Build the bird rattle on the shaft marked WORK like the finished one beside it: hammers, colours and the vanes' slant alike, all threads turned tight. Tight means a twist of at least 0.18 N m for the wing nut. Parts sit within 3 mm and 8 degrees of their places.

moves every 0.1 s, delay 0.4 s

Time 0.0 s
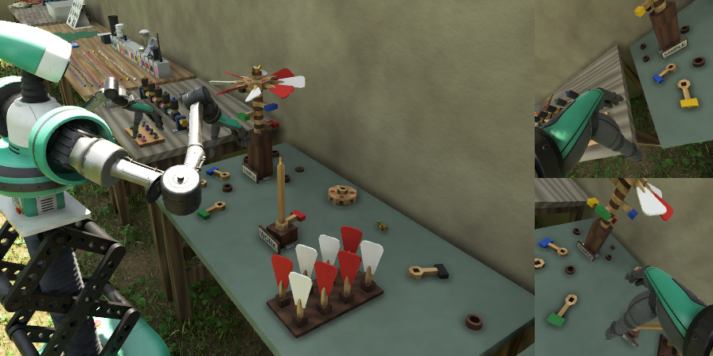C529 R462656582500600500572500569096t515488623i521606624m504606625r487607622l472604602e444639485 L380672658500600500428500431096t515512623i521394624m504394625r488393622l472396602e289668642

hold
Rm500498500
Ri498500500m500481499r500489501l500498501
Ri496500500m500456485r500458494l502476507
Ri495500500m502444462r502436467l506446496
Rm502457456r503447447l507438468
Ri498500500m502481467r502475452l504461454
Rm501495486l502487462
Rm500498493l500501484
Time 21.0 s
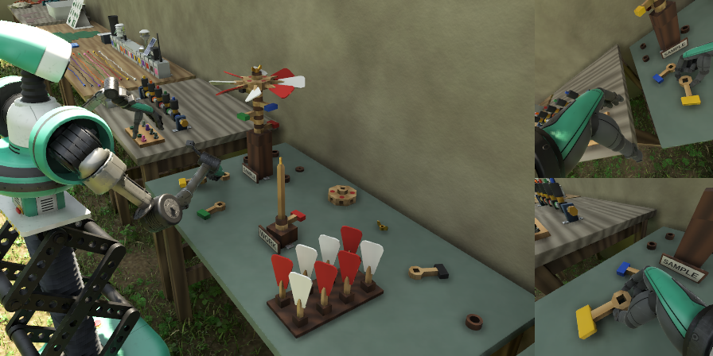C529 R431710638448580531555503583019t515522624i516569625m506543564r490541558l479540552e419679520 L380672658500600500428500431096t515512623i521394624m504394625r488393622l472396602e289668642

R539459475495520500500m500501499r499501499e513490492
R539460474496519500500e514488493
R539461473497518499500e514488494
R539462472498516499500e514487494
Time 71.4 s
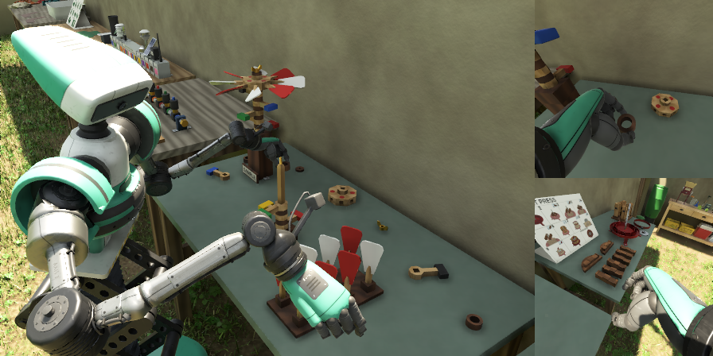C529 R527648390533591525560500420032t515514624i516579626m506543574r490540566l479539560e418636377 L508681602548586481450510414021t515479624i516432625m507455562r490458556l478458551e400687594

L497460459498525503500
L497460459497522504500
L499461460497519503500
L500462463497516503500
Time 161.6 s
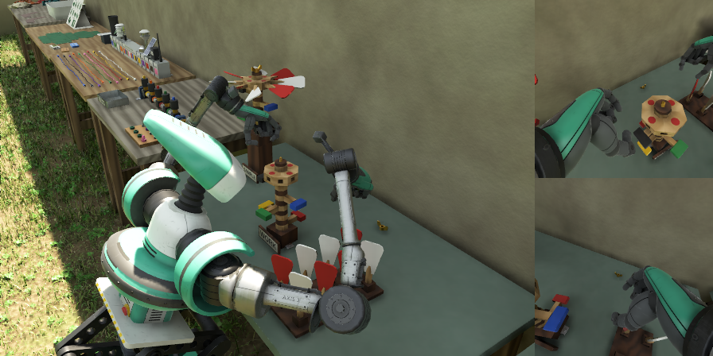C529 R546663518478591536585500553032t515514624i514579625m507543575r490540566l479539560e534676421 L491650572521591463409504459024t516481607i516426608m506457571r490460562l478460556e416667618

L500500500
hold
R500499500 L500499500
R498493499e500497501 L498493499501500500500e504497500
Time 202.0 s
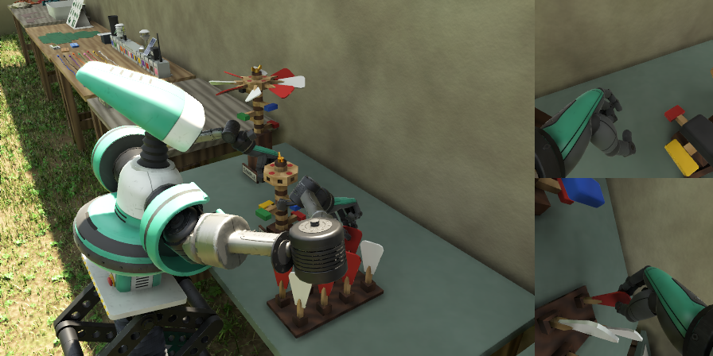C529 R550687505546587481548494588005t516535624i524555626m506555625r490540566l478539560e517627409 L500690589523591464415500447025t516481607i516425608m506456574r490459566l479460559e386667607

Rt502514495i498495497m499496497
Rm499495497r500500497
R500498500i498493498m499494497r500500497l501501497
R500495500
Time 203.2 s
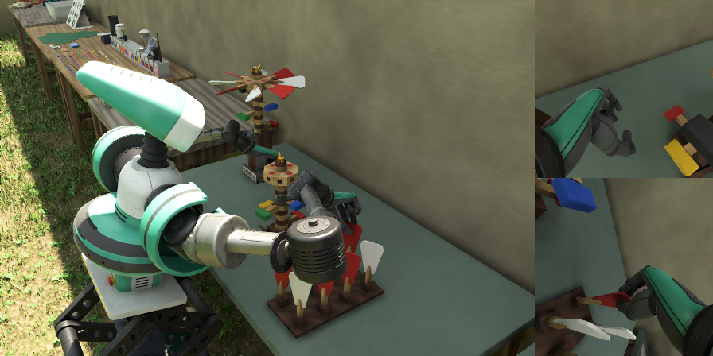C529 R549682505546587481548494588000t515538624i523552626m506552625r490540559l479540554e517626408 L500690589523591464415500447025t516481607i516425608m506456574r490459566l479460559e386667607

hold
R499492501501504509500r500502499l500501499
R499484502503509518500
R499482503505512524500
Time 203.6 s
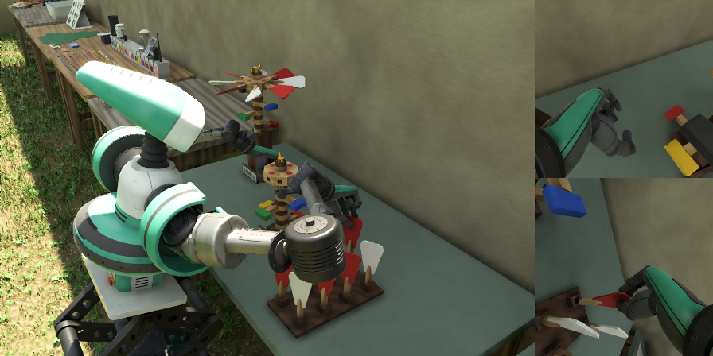C529 R550678505546587481548494588000t515538624i523552626m506552625r490541557l478540552e516625408 L500690589523591464415500447025t516481607i516425608m506456574r490459566l479460559e386667607

R500484502505514527500
R501487500505515528500
R501489499505515528500
R501492499504515528500
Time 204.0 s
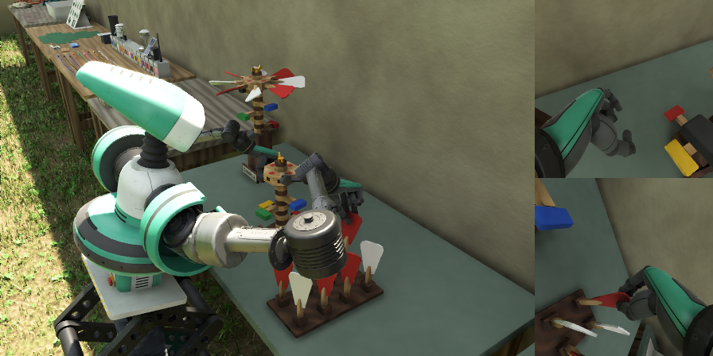C529 R548674506524595481558501582000t515538624i523552626m506552625r490543556l478542551e516622409 L500690589523591464415500447025t516481607i516425608m506456574r490459566l479460559e386667607

R502493499503515529500e503498507
R501494499503515529500
R500495499503515528500
R500497499502516528500
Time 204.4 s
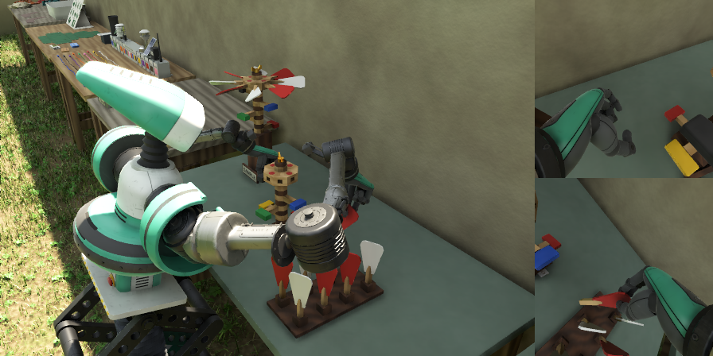C529 R547669506486598488569519570000t515538624i523552626m506552625r490543556l478542551e517622411 L500690589523591464415500447025t516481607i516425608m506456574r490459566l479460559e386667607

R499497499501516528500
R498497500500516528500
R496498502500516528500
R493498504500517527500
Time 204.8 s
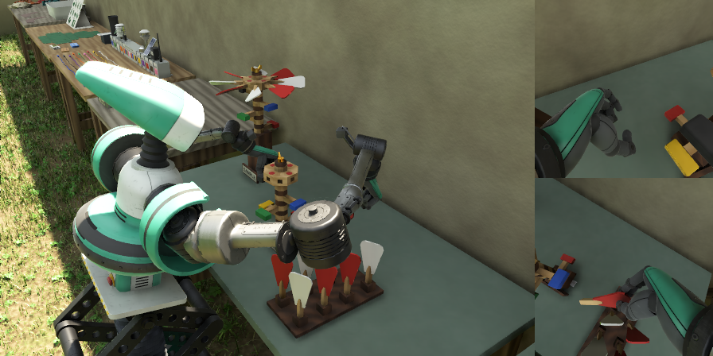C529 R546667506445584501570545556000t515538624i523552626m506552625r490543556l478542551e519622414 L500690589523591464415500447025t516481607i516425608m506456574r490459566l479460559e386667607

R490497507499518525500e500504500
R487496510498516521500
R486496512498513516500
R491498508499508509500
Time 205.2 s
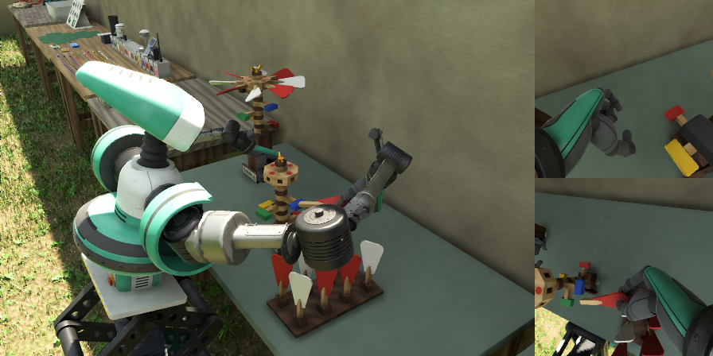C529 R543664508416550522555574539000t515538624i523552626m506552625r490543556l478542551e521627417 L500690589522591464415500447025t516481607i516425608m506456574r490459566l479460559e386667607

R496499502
R499499500500500501500
hold
R500500500
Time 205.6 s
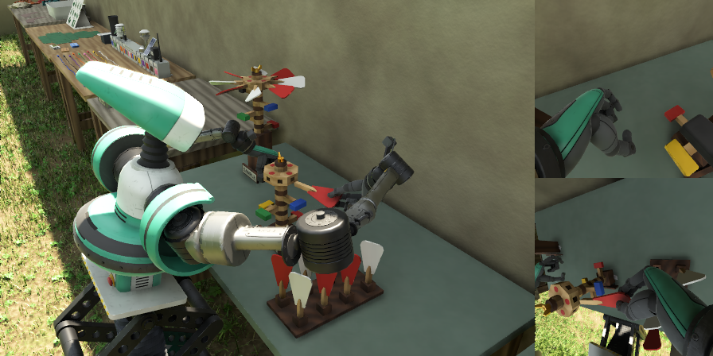C529 R538662513412530538542586528000t515538624i523552626m506552625r490543556l478542551e521627416 L500690589523591464415500447025t516481607i516425608m506456574r490459566l479460559e386667607

hold
R498501501500501500500
R497501502501502500500
R496501503502502500500
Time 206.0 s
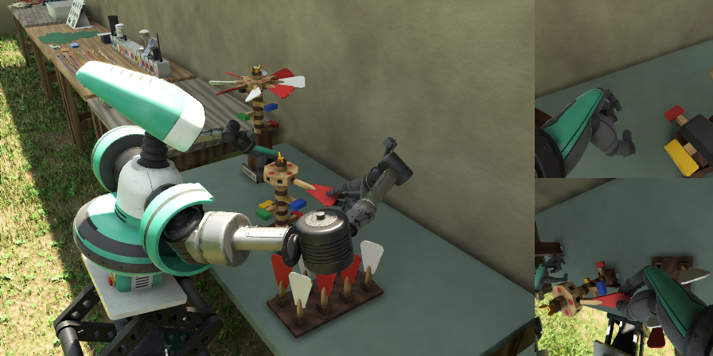C529 R538662513412529538541587528000t515538624i523552626m506552625r490543556l478542551e521627416 L500690589523591464415500447025t516481607i516425608m506456574r490459566l479460559e386667607

R496501504
R496501504501501500500
R496500504
R496500503i499493497m500495498
R496499504
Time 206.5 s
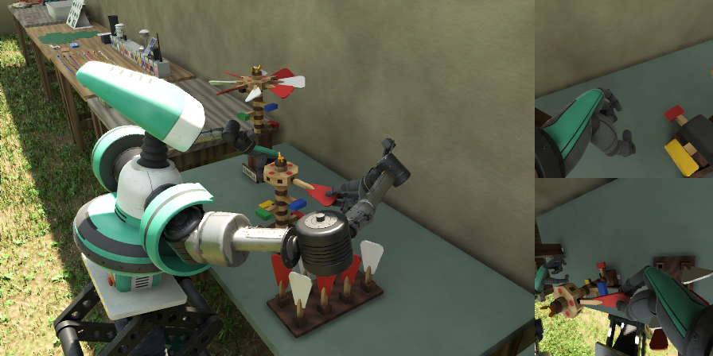C529 R537662514413529540542586529000t515538624i523552626m506552625r490543556l478542551e521628415 L500690589522591464415500447025t516481607i516425608m506456574r490459566l479460559e386667607

R496499504
R496500504
R496500504
R496500504
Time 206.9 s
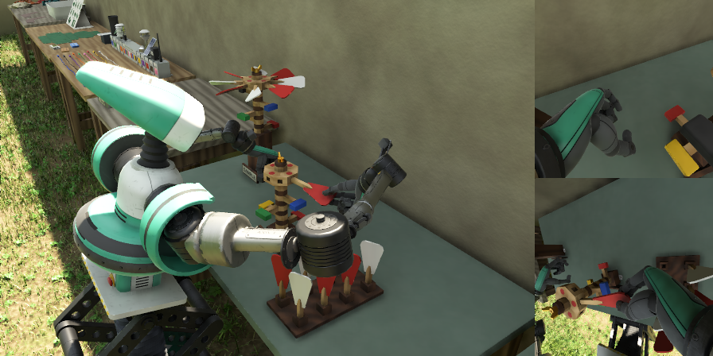C529 R535663516413528541542586529000t515538624i523552625m506552625r490543556l478542551e521628415 L500690589522591464415500447025t516481607i516425608m506456574r490459566l479460559e386667607

R495499504
R495499504
R496499504
R496500504
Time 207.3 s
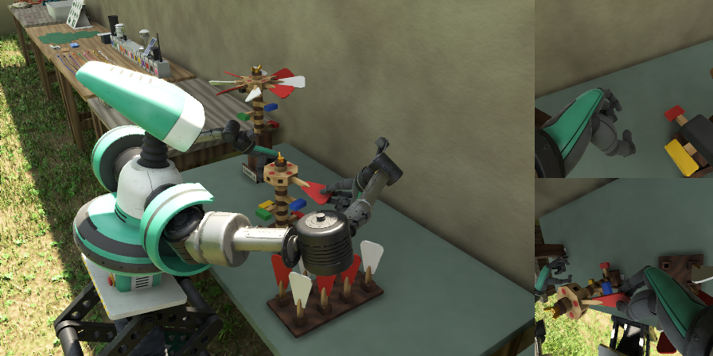C529 R534663518413528541542586529000t515538624i524552625m506552625r490543556l478542551e521628416 L500690589522591464415500447025t516481607i516425608m506456574r490459566l479460559e386667607

R496500505
R496499505
R496499504
R496500503
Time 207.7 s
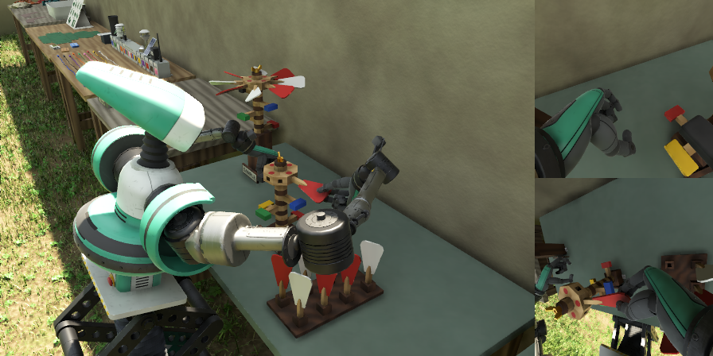C529 R532663519413528541542586529000t515538624i524552625m506552625r490543556l478542551e521628417 L500690589522591464415500447025t516481607i516425608m506456574r490459566l479460559e386667607

R496500504
R495499505
R500499500t503512496
hold
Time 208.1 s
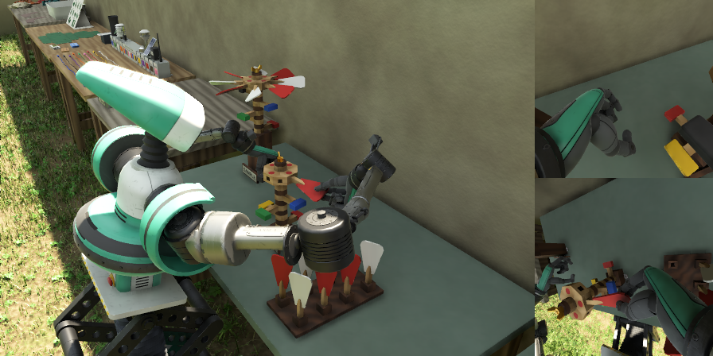C529 R530663522413528541542586529000t515538624i524552625m506552625r490543556l478542551e522627418 L500690589522591464415500447025t516481607i516425608m506456574r490459566l479460559e386667607

R501500498
hold
hold
hold
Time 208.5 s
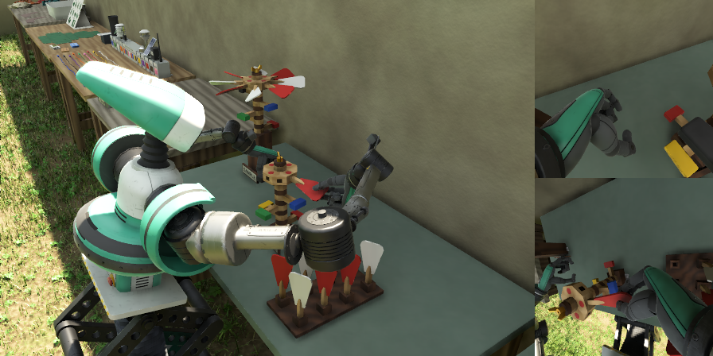C529 R530663522413528541542586529000t515538624i524552625m506552625r490543556l478542551e522627418 L500690589523591464415500447025t516481607i516425608m506456574r490459566l479460559e386667607

Rt502509497i498495498m500496498 L497488495501502500500
R501499500t501503499i499498499m500499499 L495475490502505500500
R507494506t500499500i500501500m500501500 L492461488502507501500
R514489512t500499500m500501500 L491452488502508501500
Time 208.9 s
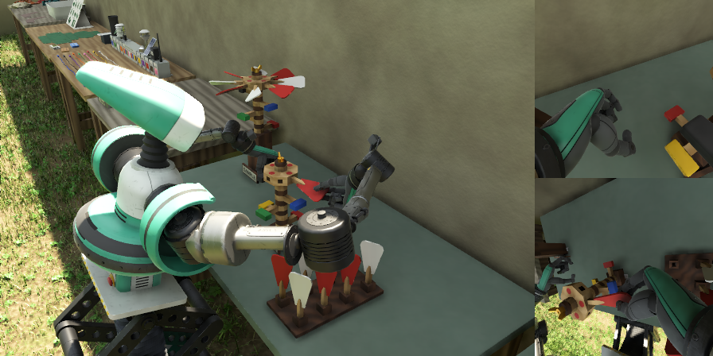C529 R530663522413528541542586529000t515538624i524552625m506552625r490543556l478542551e522628418 L500690589523591464415500447025t516481607i516425608m506456574r490459566l479460559e386667607

R518485517t500498500i500502500m500502500 L491448488501509501500
R521484517500499500500t500498500i500502500m500503500 L492447490501509501500
R525483511502493498500t500494500i500507500m500508500r500499501l500499501 L492446491501509501500
R528482502505485495500t500491500i500512500m500511500r500499502 L491446492500509501500
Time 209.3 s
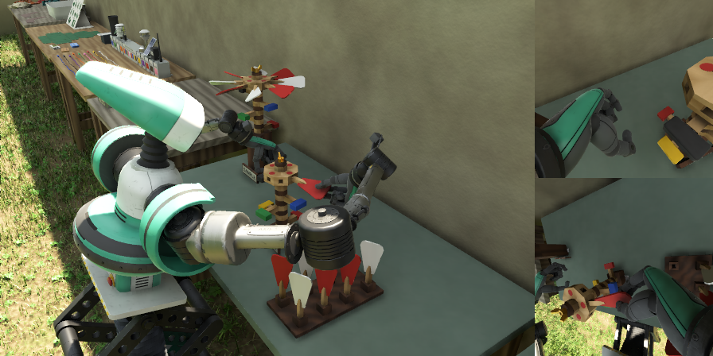C529 R532661523413528541542586529002t515536624i524553626m507554625r490543556l478542551e522627419 L497678585519592465412501453025t516481607i516425608m506456574r490459566l479460559e387664608

R522483491509480492500t500493500r500498506l501498505 L491446493499509500500
R513484483512478490500r500499504l501499503e501498511 L491446494499509500500
R506485480514477488500r500497504l500500504e499497501 L490446496498510500500e523478502
R501486481515478486500r500499505l500499504e500498496 L489450498498510500500
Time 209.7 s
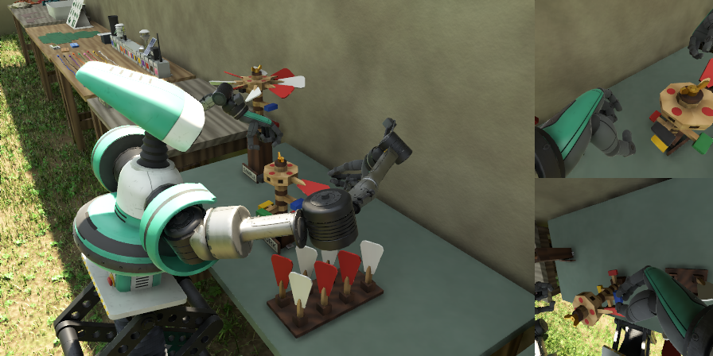C529 R542654528411529535541585534010t515533624i524557625m507559625r490543556l478541551e525625431 L493655581514592465406501465025t516481607i516425608m506456574r490459566l479460559e394659610

R497488483516480485500e499497488 L490462502498509500500
R494489484516481484500l501499503e498499483 L492475505497507500500
R492488486516482483500r500500502e496499479 L495487504498504500500
R490489487515484482500
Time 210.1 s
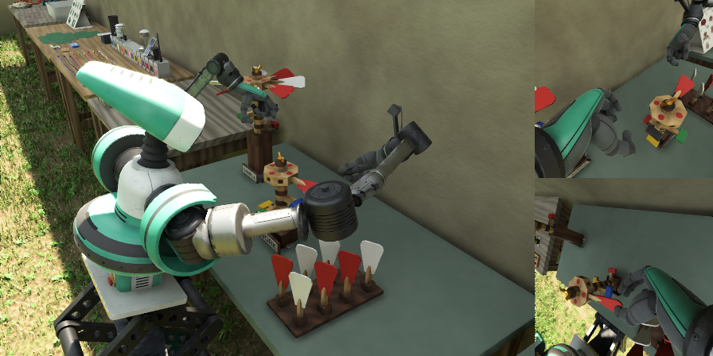C529 R547648521409540511538570561024t515527624i524566625m507566625r491540561l478540556e526625437 L489632579509592461402500479025t516481607i516425608m506456574r490459566l479460559e404652611

R489489489514486483500
R489492490512488485500
R488493492511490486500e500519484 Le500501500
R485492494511491486500e503531488
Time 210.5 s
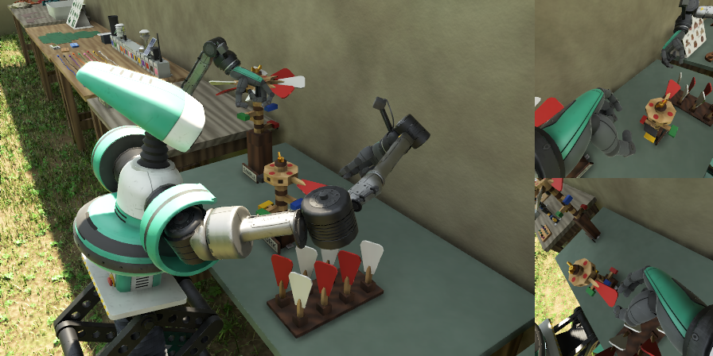C529 R544644513423564498532540586024t515527624i524566625m507566625r491540566l479539559e524624428 L486623580505591458401500487025t516481607i516425608m506456574r490459566l479460559e409646611

R483493494511491486500e503538491
R481491494511491486500e502538495
R479491495510492486500e501533498 L499499500
R482492496508494489500e500525500
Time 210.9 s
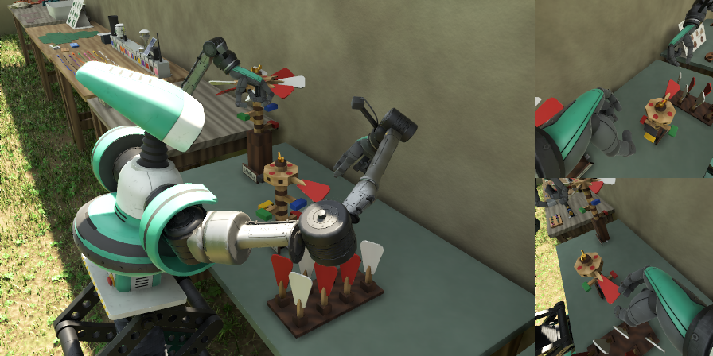C529 R540641510438578499525521595024t515527624i524566625m507566625r491540566l479539559e523627422 L486623580505591458401500487025t516481607i516425608m506456574r490459566l479460559e409647611

R490495498504497494500e500513501
hold
hold
hold
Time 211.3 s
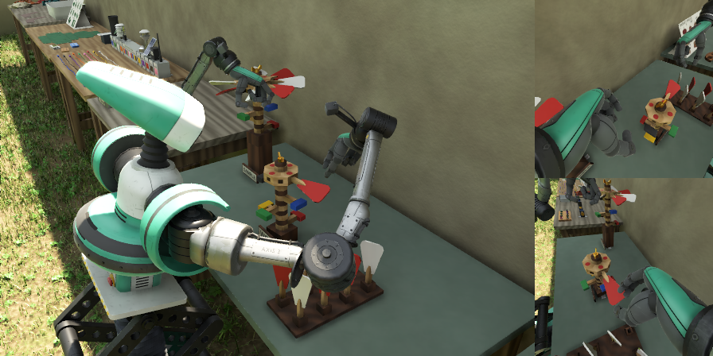C529 R532639508457590505515502599024t515527624i524566625m507566625r491540566l479539559e524645419 L486623580505591458401500487025t516481607i516425608m506456574r490459566l479460559e409647611

R499497499 L499497499
R498489499e500500506 L498489499e503494497
R498480499501500500500e498495511 L498480498500500499500e505487494
R498474499e496488511 L498475498e504481492
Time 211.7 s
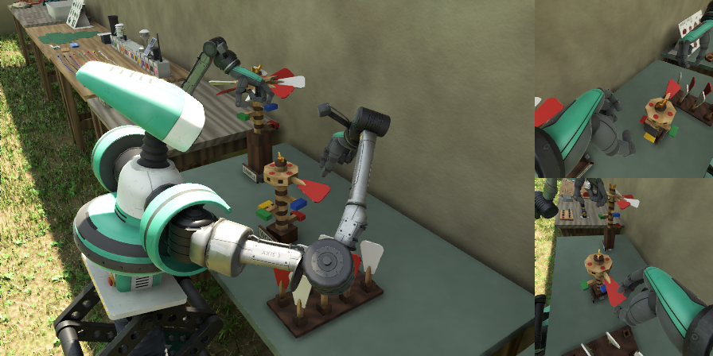C529 R532638508458591505514500599024t515527624i524566625m507566625r491540566l479539559e524646419 L486623580505591458401500487025t516481607i516425608m506456574r490459566l479460559e409647611

R498476499e495484510 L499476499e503480492
R500481500e495484507 L501480501e502481493
R502488501499500500500e495487505 L503488502e501486494
R503497502e497496505 L503498502500500501500e502496496
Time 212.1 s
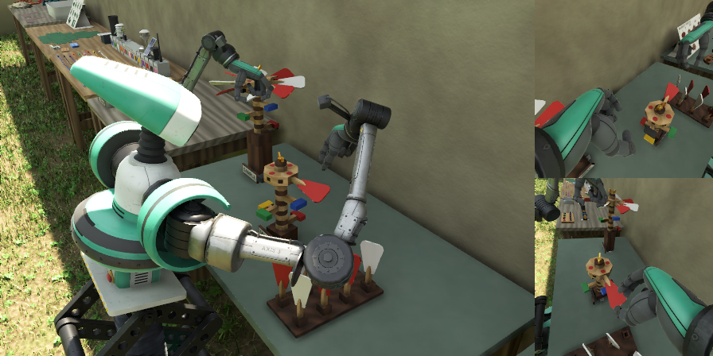C529 R531632508458591506514499599024t515527624i524566625m507566625r491540566l479539559e524645422 L485617580506591458401501487025t516481607i516425608m506456574r490459566l479460559e410644609

Le503501498
hold
R500498500500500500500
hold
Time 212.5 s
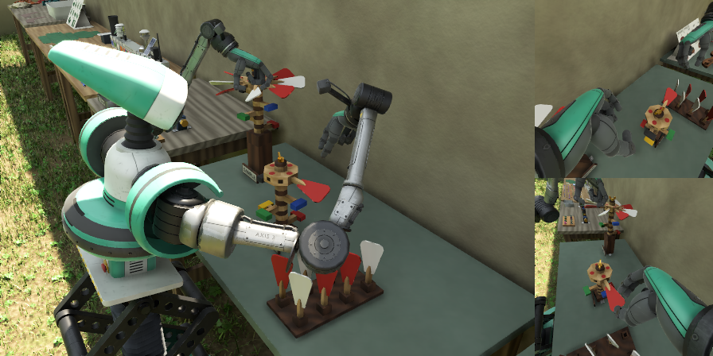C529 R531625508458591506514500599024t515527624i524566625m507566625r491540566l479539559e521638425 L486610580506591458401500487025t516481607i516425608m506456574r490459566l479460559e411636606

B500499499
B499493491
B498483476
B497471458
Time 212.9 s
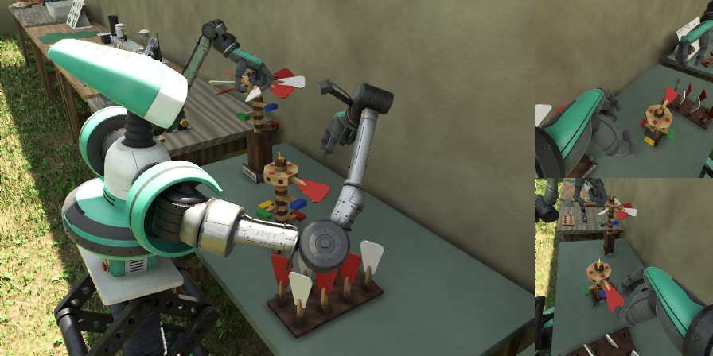C529 R532625508458591505514500599024t515527624i524566625m507566625r491540566l479539559e522638426 L486610580505591458401500487025t516481607i516425608m506456574r490459566l479460559e412636606

B495461445
B494455437
B493453433
B494455435
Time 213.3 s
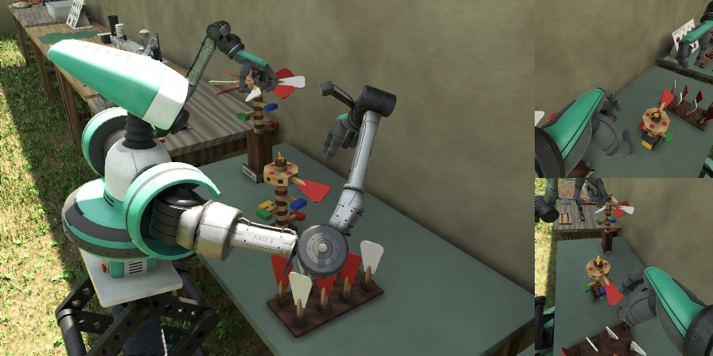C529 R535625496459591507520501598024t515527624i524566625m507566625r491540566l479539559e521638413 L494611571503590457400500494025t516481607i516425608m506456574r490459566l479460559e423636600

B494460443
B496469455
B498479470
R498499504 B499491486
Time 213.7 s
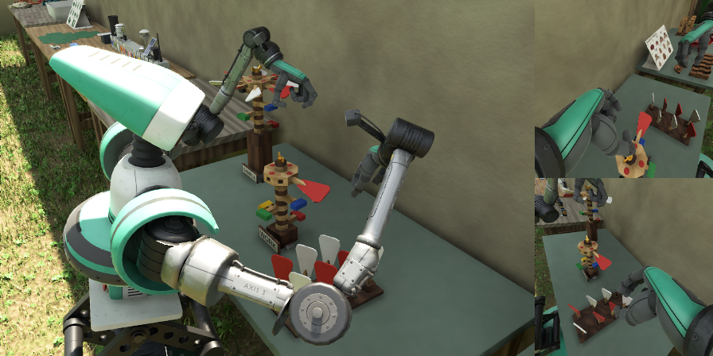C529 R544625456460590515537500593024t515527624i524566625m507566625r491540566l479539559e516638384 L516610537495591458401500511025t516481607i516425608m506456574r490459566l479460559e446636583

hold
hold
hold
hold
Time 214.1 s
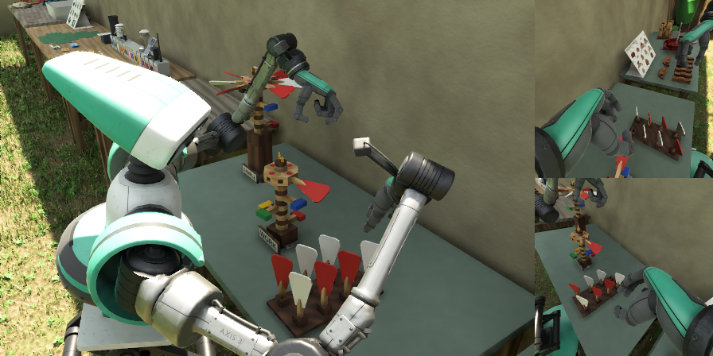C529 R544625428463590520548500588024t515527624i524566625m507566625r491540566l479539559e507638357 L526610512490591459403500523025t516481607i516425608m506456574r490459566l479460559e465636564

hold
hold
hold
hold
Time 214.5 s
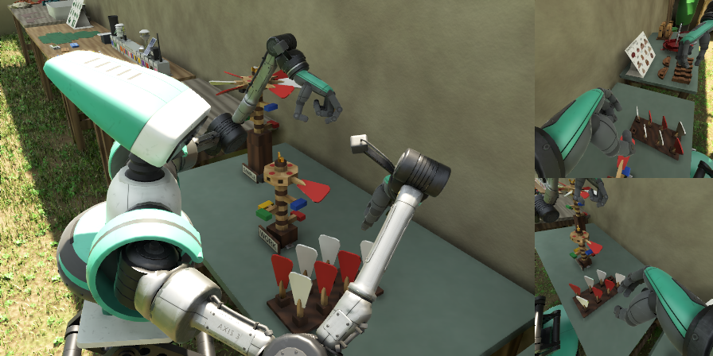C529 R544625431463591520547501588024t515527624i524566625m507566625r491540566l479539559e506638356 L526610514491591459403500523025t516481607i516425608m506456574r490459566l479460559e466636563

Lt500500501i500499502m500500501
Lt501504508i500493510m500499512
Lt503514515i501481516m499491532
Lt499525516i505474514m499463547
